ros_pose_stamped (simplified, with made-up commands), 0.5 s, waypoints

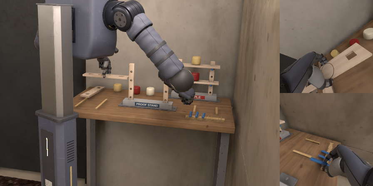R 506 -273 84, 43 20 -88, 43 -90 0, 1, tips 15 36 124, 16 58 125, 7 45 63, -10 42 57, -22 42 51. L 541 330 133, 0 0 -100, -91 -42 0, 52, tips 14 -14 124, 23 -80 125, 6 -81 125, -10 -43 56, -22 -42 51. Base. Camera -997 -1102 585, 77 58 -26, 61 -79 3
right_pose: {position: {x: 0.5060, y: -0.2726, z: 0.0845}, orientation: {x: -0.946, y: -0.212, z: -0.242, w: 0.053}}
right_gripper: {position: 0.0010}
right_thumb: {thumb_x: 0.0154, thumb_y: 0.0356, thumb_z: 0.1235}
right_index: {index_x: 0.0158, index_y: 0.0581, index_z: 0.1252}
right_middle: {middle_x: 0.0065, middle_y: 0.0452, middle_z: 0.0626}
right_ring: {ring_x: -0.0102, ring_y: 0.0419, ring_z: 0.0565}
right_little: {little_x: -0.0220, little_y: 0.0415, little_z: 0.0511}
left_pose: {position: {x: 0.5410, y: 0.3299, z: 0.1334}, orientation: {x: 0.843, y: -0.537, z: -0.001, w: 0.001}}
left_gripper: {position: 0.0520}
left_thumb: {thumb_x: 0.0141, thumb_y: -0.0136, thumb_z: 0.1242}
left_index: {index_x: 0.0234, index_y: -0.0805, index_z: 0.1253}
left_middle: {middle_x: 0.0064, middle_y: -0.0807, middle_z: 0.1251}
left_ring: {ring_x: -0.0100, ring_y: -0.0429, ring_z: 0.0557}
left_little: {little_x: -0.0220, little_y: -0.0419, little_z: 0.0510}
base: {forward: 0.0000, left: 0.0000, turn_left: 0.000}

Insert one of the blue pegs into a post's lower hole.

right_pose: {position: {x: 0.4846, y: -0.1628, z: 0.1045}, orientation: {x: -0.947, y: -0.210, z: -0.239, w: 0.054}}
right_gripper: {position: 0.0000}
right_thumb: {thumb_x: 0.0160, thumb_y: 0.0426, thumb_z: 0.1214}
right_index: {index_x: 0.0167, index_y: 0.0519, index_z: 0.1232}
right_middle: {middle_x: 0.0065, middle_y: 0.0452, middle_z: 0.0624}
right_ring: {ring_x: -0.0096, ring_y: 0.0410, ring_z: 0.0574}
right_little: {little_x: -0.0214, little_y: 0.0412, little_z: 0.0510}
left_pose: {position: {x: 0.5413, y: 0.3299, z: 0.1333}, orientation: {x: 0.843, y: -0.538, z: 0.001, w: 0.000}}
left_gripper: {position: 0.0375}
left_thumb: {thumb_x: 0.0157, thumb_y: -0.0435, thumb_z: 0.1173}
left_index: {index_x: 0.0218, index_y: -0.0654, index_z: 0.1233}
left_middle: {middle_x: 0.0073, middle_y: -0.0655, middle_z: 0.1214}
left_ring: {ring_x: -0.0103, ring_y: -0.0423, ring_z: 0.0559}
left_little: {little_x: -0.0214, little_y: -0.0415, little_z: 0.0509}
base: {forward: 0.0000, left: 0.0000, turn_left: -0.001}
